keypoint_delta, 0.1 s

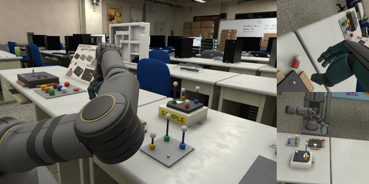R -134 238 657, 23 96 19, -77 6 63, 27, tips 12 19 104, 19 59 106, 3 58 106. Base. Camera 326, 1 28 96, 100 -2 0

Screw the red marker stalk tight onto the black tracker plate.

R448517507537482482566479516t501499500i500501500m500501500 B500500500
